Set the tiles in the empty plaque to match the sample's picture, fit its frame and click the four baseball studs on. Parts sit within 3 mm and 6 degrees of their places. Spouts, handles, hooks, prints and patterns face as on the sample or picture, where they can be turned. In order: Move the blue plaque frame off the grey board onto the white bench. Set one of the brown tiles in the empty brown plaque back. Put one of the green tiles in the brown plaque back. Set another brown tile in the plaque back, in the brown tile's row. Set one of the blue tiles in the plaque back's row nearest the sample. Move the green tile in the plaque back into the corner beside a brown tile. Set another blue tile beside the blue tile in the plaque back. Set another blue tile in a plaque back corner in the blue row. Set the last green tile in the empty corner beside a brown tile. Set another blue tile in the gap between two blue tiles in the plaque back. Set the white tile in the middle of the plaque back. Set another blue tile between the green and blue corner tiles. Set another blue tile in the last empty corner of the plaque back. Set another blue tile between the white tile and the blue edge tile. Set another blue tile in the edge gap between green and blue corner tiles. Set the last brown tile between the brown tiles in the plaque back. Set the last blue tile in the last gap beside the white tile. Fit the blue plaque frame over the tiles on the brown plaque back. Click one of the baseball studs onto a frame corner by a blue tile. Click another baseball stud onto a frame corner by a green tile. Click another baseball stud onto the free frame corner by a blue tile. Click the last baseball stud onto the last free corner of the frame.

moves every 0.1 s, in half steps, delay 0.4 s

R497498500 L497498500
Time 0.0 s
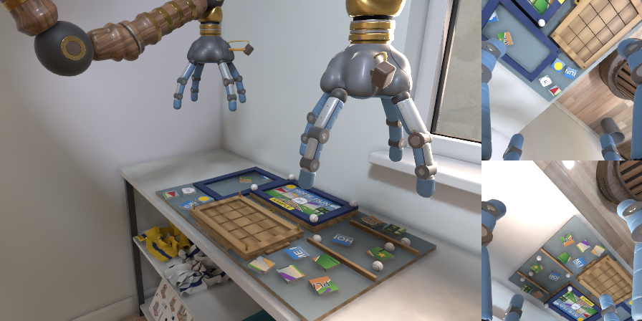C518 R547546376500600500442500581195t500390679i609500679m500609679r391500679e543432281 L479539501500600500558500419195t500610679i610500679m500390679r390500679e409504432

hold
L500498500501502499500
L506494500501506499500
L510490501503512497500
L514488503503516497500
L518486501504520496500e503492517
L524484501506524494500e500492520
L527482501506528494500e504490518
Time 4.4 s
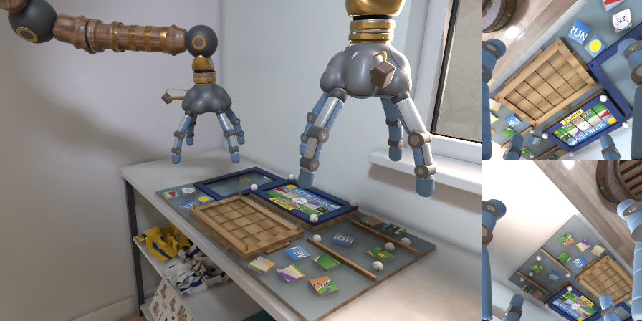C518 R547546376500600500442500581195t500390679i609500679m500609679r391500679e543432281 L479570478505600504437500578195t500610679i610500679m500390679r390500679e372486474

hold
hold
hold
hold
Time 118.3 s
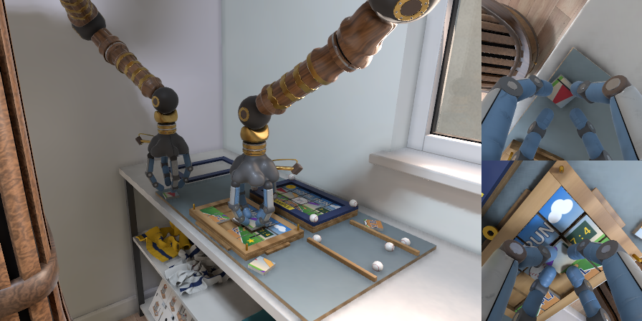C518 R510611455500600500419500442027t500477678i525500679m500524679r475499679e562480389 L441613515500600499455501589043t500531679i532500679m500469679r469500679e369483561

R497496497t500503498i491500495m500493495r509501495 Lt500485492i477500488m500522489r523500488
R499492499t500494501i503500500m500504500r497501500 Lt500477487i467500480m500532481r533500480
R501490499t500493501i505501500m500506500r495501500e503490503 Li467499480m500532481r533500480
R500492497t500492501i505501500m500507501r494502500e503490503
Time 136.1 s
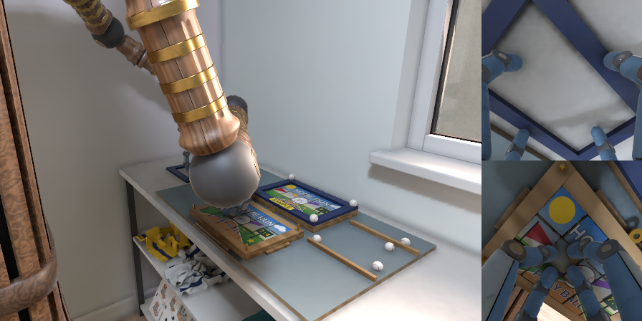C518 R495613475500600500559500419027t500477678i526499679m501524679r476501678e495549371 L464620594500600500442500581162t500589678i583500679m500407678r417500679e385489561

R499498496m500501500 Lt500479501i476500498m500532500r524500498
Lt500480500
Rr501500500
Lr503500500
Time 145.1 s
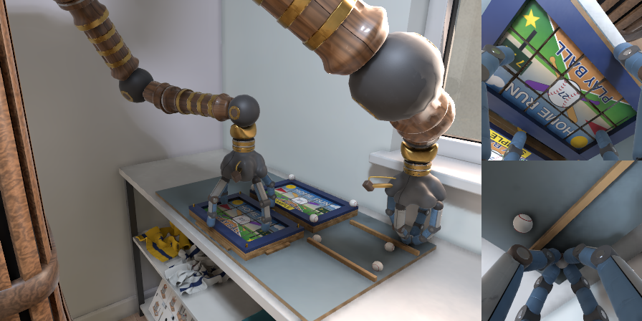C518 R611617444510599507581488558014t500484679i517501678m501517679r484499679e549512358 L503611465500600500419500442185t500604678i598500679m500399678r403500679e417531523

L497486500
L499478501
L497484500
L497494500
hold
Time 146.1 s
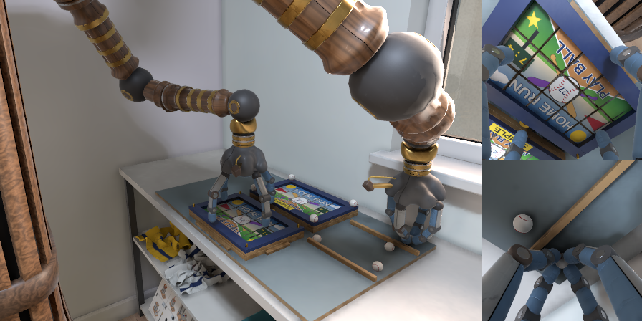C518 R611617444510599507581488558014t500484679i517501678m500517679r484499679e549512358 L503608465500600500419500442177t500598679i598500679m500402679r402500679e417530524

R434440496496462501500t500511494i484499491m499483490r517502490e510478459 L446458571t500492500i493500500m500508500r508500500e440466554
R415442500497440503500t500513493i482499489m499480489r519502489e511476458 L439466583500500500500t500488500i489500500m500511500r512500500e429464554
R404454503496430504500t500514492i480499488m499478487r522502487e511476466 L436472586t500490500i489500500m500511500r512500500e422464549
R398464505496428504500i479499487e511476477 L435478587t500493500i489500500m500511500r512500500e421462545
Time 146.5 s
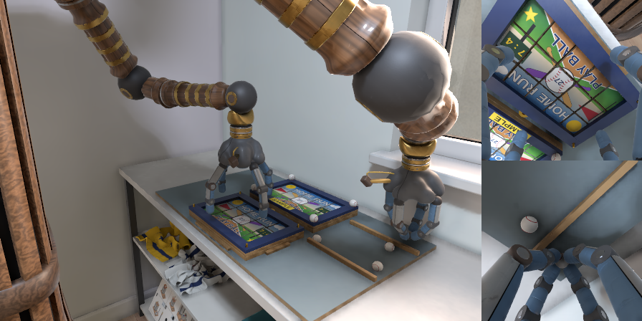C518 R608613443510599507579488560014t500484679i517501678m500517679r484499679e549511353 L500602469500600500419500442177t500598679i598500679m500402679r402500679e413529528

R394474510497430503500m499477486r522501486e511480486 L435486587t500496500i489500500m500511500r512500500e419460541
R392482511499430504500t500514492e511480494 L436492586t500496500i489500500m500511500r512500500e421458534
R391490512499430504500e511482500 L443498579t500494500i489500500m500512500r512500500
R395496514501428504500e511484509 L452504565t500492500i489500500m500512500r512500500
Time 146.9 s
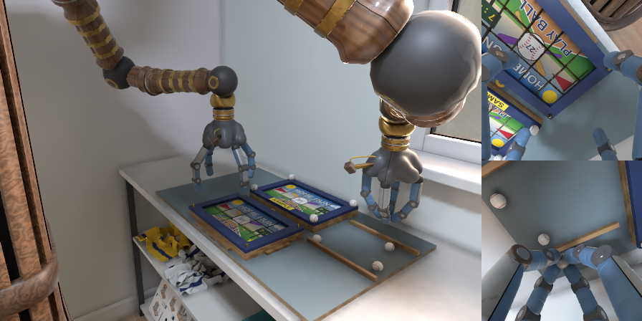C518 R591601443507599508550490586014t500484678i517501678m500517679r484500679e550507342 L488594486502600500419501442156t500587679i588500679m500412679r413500679e397521539

R397508515503426503500e513486516 L466510545t500491500i488500500m500512500r512500500
R404514514503426503500 L479512527t500491500i488500500m500512500r512500500
R415524511503436503500 L491508511t500491500i488500500m500512500r512500500
R431532510503452503500 Lt500489500i488500500m500512500r512500500
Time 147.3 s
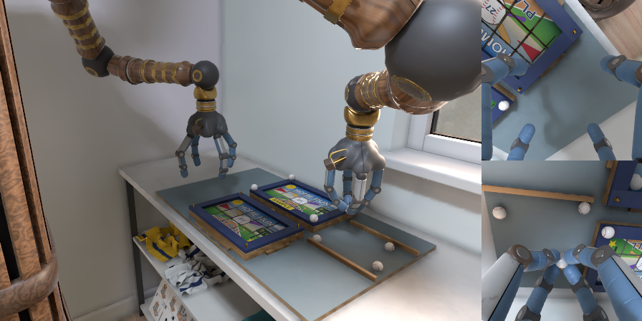C518 R567596445501600509499491600014t500484678i517501678m500517679r484499679e552502338 L474592505501600500419501442137t500582679i575500679m500425679r427500679e378512547

R455532506503474503500 Lt500488500i487500500m500512500r512500500
R477528503 Lt500488500i487500500m500513500r512500500
R492516500 Lt500488500i487500500m500513500r512500500
R497504497 Lt500488500i487500500m500513500r512500500
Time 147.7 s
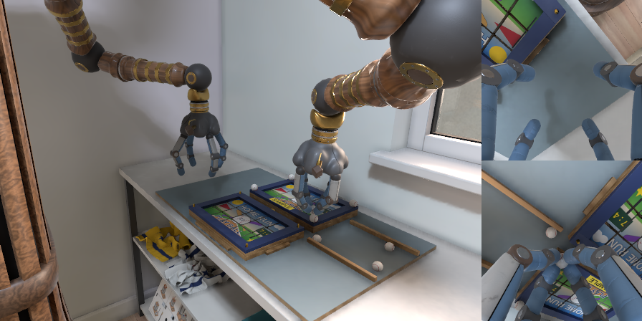C518 R546600449495599510448489585014t500484678i516501678m500517679r484499679e555500342 L469594512501600500419501442112t500570679i562500679m500439679r441500679e371509548

Lt500488500i487500500m500513500r512500500
Ri480498488r522502487 Lt500488500i493500500m500507500r505500500
Lt500488500i494500500m500506500r506500500
Lt500488500i496500500m500504500
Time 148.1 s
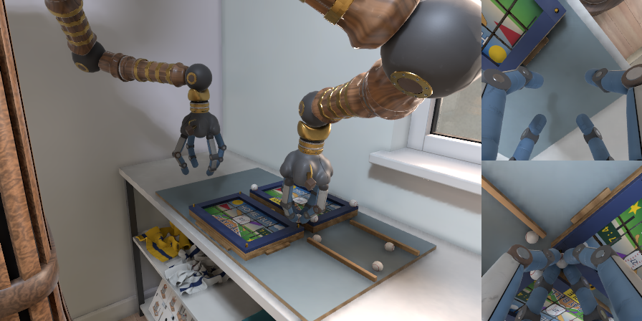C518 R539606450493599510439488578014t500484678i516501678m500517679r484499679e553503344 L469594512501600500419500442083t500556679i547500679m500453679r455500679e372509548

R501500499 Lt500498499i492500498m500508498r508500498
L500500497t500499500i498500500m500502500r501500500
Lt500498500i497500499m500503499r502500499
Lt500491497i492500496m500508496r508500496
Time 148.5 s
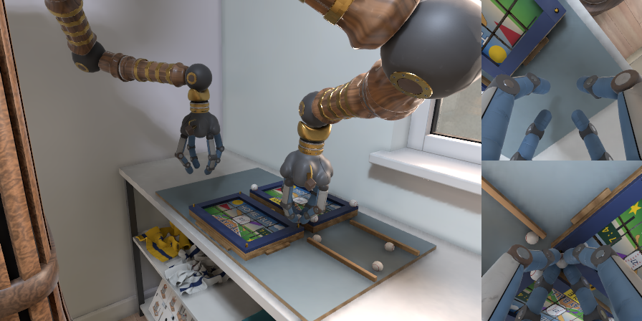C518 R539606450493599510439487578014t500484678i517501678m500517679r484500679e553503344 L469594512501600500419500442057t500541679i536500679m500464679r465500679e372509548

Lt500499500i501500500m500498500r499500500
Lt500499501i503500501m500497501
hold
R499502499499498499500
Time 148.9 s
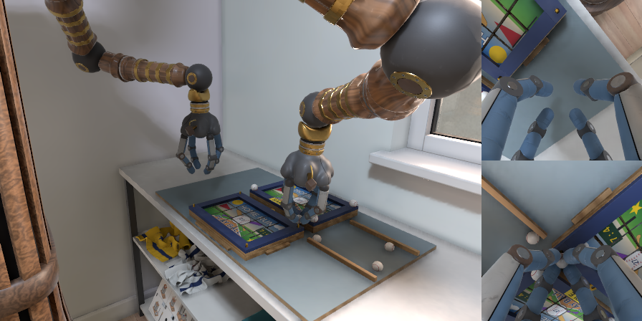C518 R540606450493599510439487578013t500484678i517501678m500517679r484500679e553503344 L469594512501600500419500442047t500536679i531500679m500469679r469500678e372509548

R499504499
R499506499 L499498499
R497508497
R497506497
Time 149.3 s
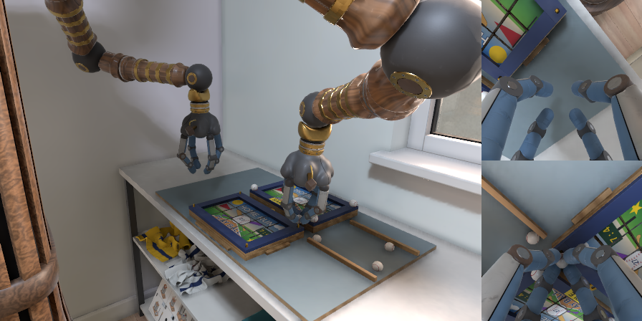C518 R540606450493599510439487578013t500484678i517501678m500517679r484500679e553503344 L469594512501600500419500442044t500533679i531500679m500469678r469500678e372509548

R499504499
R499506499
Rt500512493i483497490m498481489r519502489
Rt500511494i485497491m498483490r517502490
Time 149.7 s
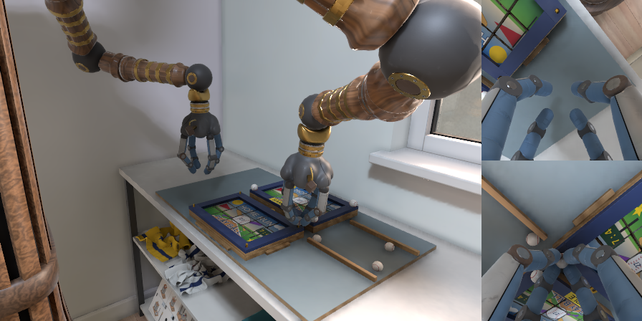C518 R540608450493599509438488578013t500484678i517501678m500517679r484500679e553503345 L469594512501600500419500442044t500532679i532500679m500468679r469500678e372509548

Rt500510494i486497492m498484491r516502491
hold
hold
R499502499496502496500
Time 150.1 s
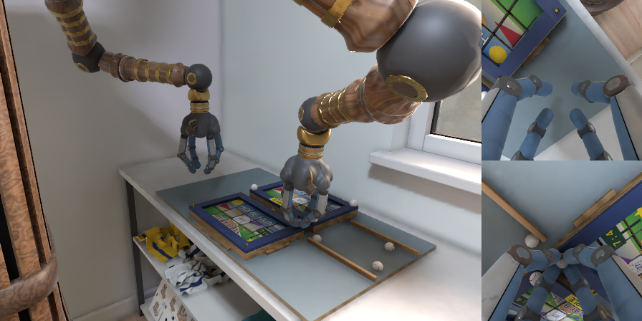C518 R540609450493599509438488578014t500484678i517501678m500517679r484500679e553504345 L469594512501600500419500442044t500532679i532500679m500468679r469500678e372509548

R497504500492502491500
R496506501487500490500t500511494i485498492m498482490r517502490
R497510500487500490500t500513493i483498490m498481489r519502489
R497518500493500493500t500514492i481498489m498478487r521502487
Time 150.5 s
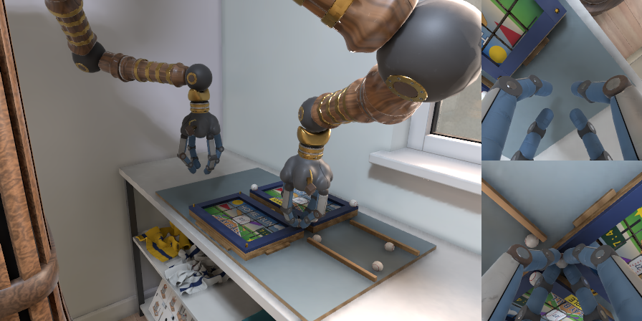C518 R540609450493599509438489578014t500483678i517500678m500517679r484500679e553504345 L469594512501600500419500442044t500532679i532500679m500468679r469500678e372509548

R499524499497500497500t500515492i480498488m498477486r522502486
R500524497i480500488m500478487r523501486
R500522494t500512494i485500492m500483491r517501491
R500512494t500504498i495500498m500494498r506500498
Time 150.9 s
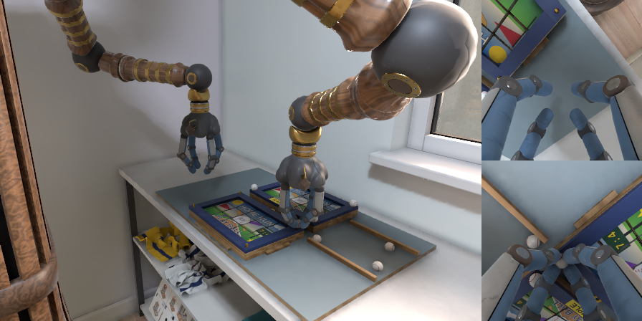C518 R539610450500600501438499579014t500483678i517500678m500517679r484499679e554504352 L469594512501600500419501442044t500532679i532500679m500468679r469500678e372509548

R501502496t500499500i501500500m499500500r499500500
R500500497t500499500i501500500m500501500r499500500
R499496496t500498499i501500499m500502499r498500499
R499492496t500498499i502500499m500502499r498500499
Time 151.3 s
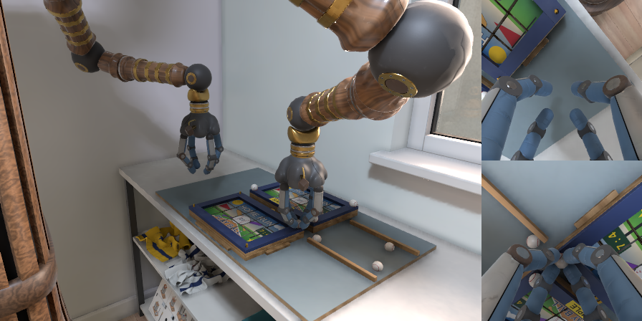C518 R539610450501600501438500579014t500483679i517500678m501516678r484499679e554504353 L469594512501600500419501442044t500532679i532500679m500468679r469500678e372509548

R500486497t500495500i506500500m500506500r493501500e508488506
R499474499i505500501m499506500r494501500
R500466497m499504501
R506464492500504500500t500498500i503500501m499503501r497501500
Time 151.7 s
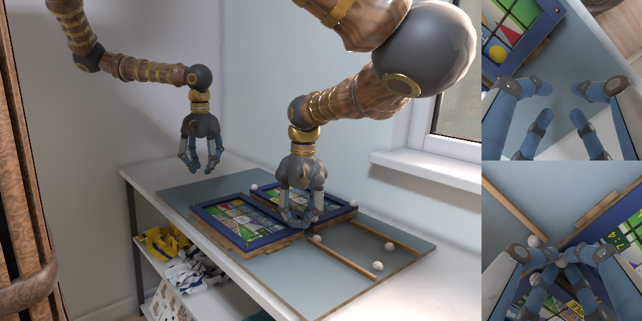C518 R539609450501600500438500579019t500480679i518500678m501519678r482498679e554504353 L469594512501600500419500442044t500532679i532500679m500468679r469500678e372509548

R516464484500510500500
R533466470500528500500
R550470453500548500500m500501500
R564480439499558501500
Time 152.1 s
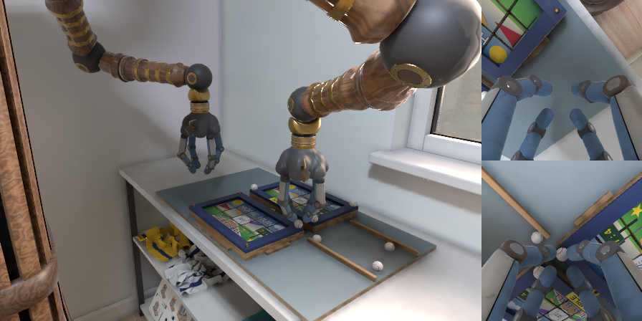C518 R540604450501600501439500579028t500476679i523500678m500524678r476499679e556501352 L469594512501600500419500442044t500532679i532500679m500468679r469500678e372509548

R575488431499562501500
R579498427500562500500e478506438
R578506428500560500500e478506443
R575518431499560499500
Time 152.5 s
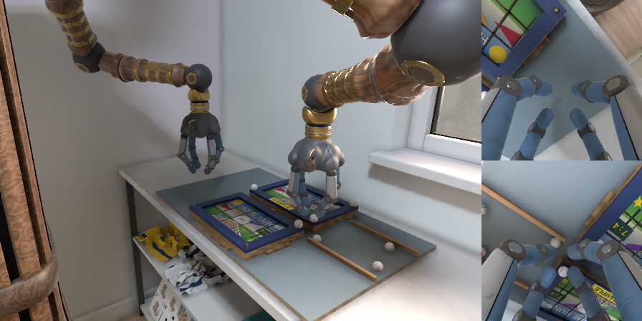C518 R548597442501600500462500593031t500475679i525500679m500525679r474500679e555499343 L469594512501600500419500442044t500532679i532500679m500468679r469500678e372509548

R571528435499560499500
R560538444499548499500
R544546456499534499500
R526542475500518497500
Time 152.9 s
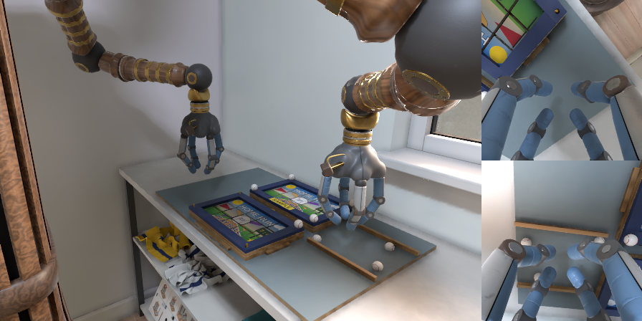C518 R566597426500600500509500600031t500475679i525500679m500525679r474500679e550501328 L469594512501600500419501442044t500532679i532500679m500468679r469500678e372509548

R509532492
R501516499
hold
hold
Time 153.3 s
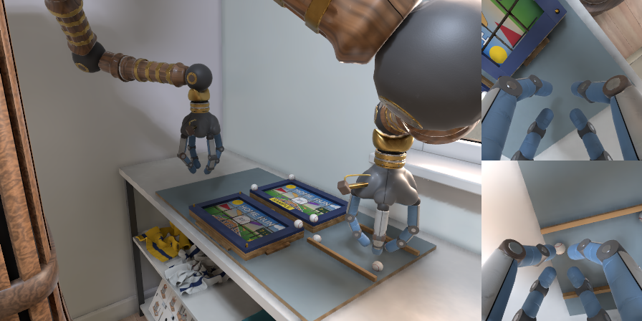C518 R579606415500600499541501591031t500475679i525500679m500525679r474500679e544507322 L469594511501600500419501442044t500532679i532500679m500468679r469500678e372509548

hold
hold
hold
R497500500
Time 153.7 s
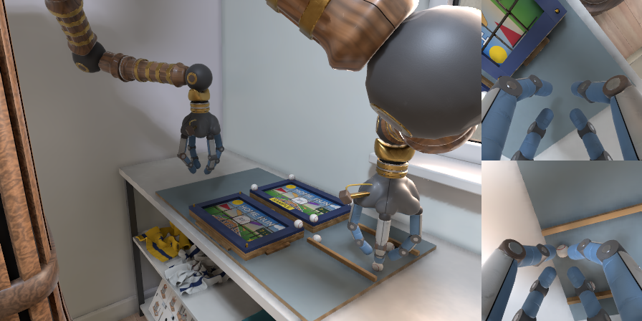C518 R579610414500600499542501591031t500475679i525500679m500525679r474500679e542509322 L469594512501600500419500442044t500532679i532500679m500468679r469500678e372509548

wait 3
R497516500501500501500e504500510
R499532501e500508514
R499532501
R499524501t500503500i498500500m500497500r502500500
R500512500t500505500i495500500m500495500r505500500
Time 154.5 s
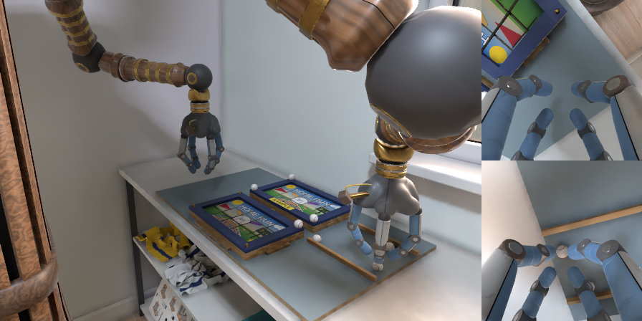C518 R579610414501600499542501591031t500475679i525500679m500525679r474500679e542509322 L469594512501600500419500442044t500532679i532500679m500468679r469500678e372509548

R499504499t500505500
Rt500506500i495500500m500495500r505500500
Rt500505500i495500500m500495500r505500500
R499498499t500506500i495500500m500495500r505500500
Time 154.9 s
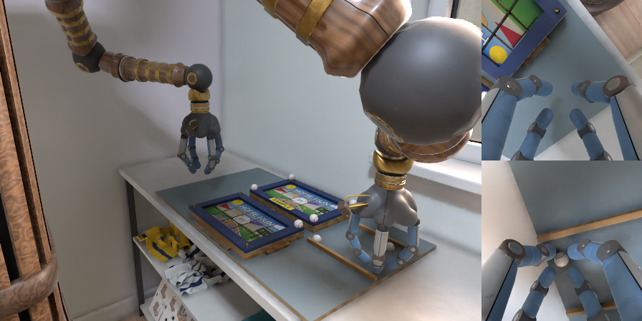C518 R579617415500600500542501591030t500475679i525500679m500525679r475500679e542511324 L469594512501600500419500442044t500532679i532500679m500468679r469500678e372509548

Rt500501500i495500500m500499500r505500500
Rt500504498i496500498m500495498r504500498
Rt500509495i488500493m500486493r512500493
Rt500515491i481500487m500478487r520500487
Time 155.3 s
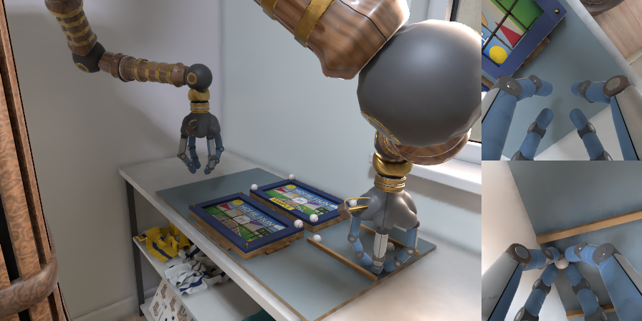C518 R579617415500600500542500591018t500482679i520500679m500520679r480500679e541511324 L469594512501600500419501442044t500532679i532500679m500468679r469500678e372509548

Rt500516490i478500486m500476485r522500486
R499496499i479501487m500477486
R497488500t500515491i481501488
R494474500500498500500t500514492i482501489m500478486r520499488
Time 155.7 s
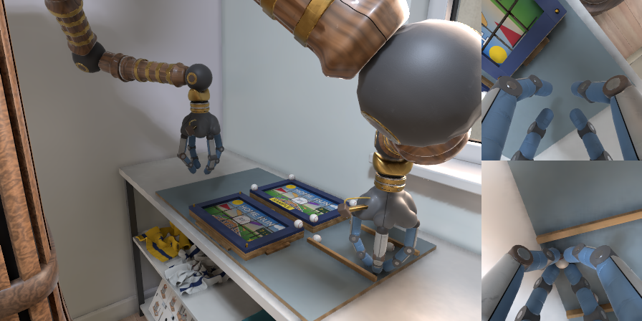C518 R579617415500600500542500591016t500483679i517500679m500519680r482500679e541511324 L469594512501600500419500442044t500532679i532500679m500468679r469500678e372509548

R480456500500490500500t500510494i488501493m500483490r515499491
R462444504500480500500t500503498i494500497m500494496r506500497
R436442510500460500500t500504498i493500497m500493496r507500497e517466483
R415444511501442501500t500499503i502500504m500501503r498500504e523458486
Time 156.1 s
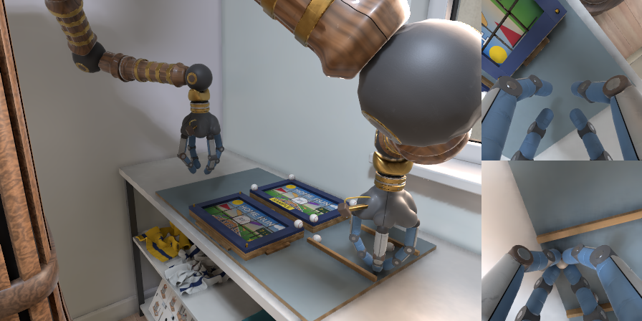C518 R579616415500600500542500591013t500485678i516499678m500518679r483500678e542511324 L469594512501600500419500442044t500532679i532500679m500468679r469500678e372509548

R400456512501436501500t500500503e524460493
R391468515499436501500t500502502i500500503r500500503e523470506
R387476517499436501500t500505500i496500501m500496501r504500501e523478517
R394484515500442503500t500506499i495500500m500495500r506500500
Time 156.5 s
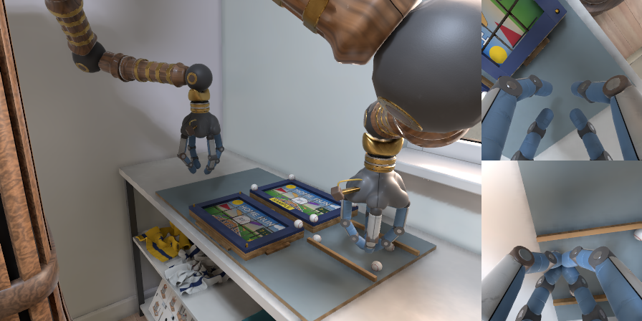C518 R571605416500600500525500597003t500489676i511500675m500511676r489500675e544505319 L469594511501600500419500442044t500532679i532500679m500468679r469500678e372509548

R435494508500466503500t500506499i493500499m500494500r507500499
Rt500506497i493500496m500494496r507500496
R499500499t500507496i491500495m500491495r509500495
R499498499500500500500t500508496i491500495r510500495
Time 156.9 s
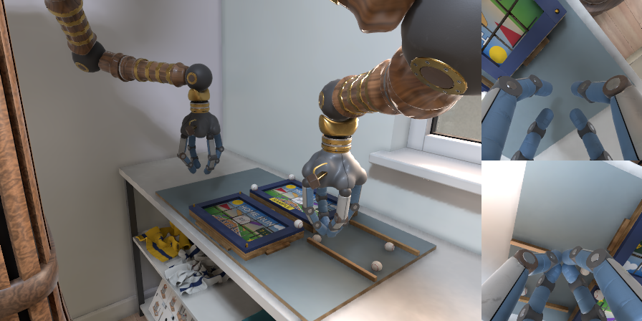C518 R548597419501600500476500597005t500488680i513500680m500513679r487500680e548498319 L469594512501600500419500442044t500532679i532500679m500468679r469500678e372509548

R506496497500504500500
R521492496500514500500r509499496
R541490493500526500500r508500496
R558494490500540500500r508500495
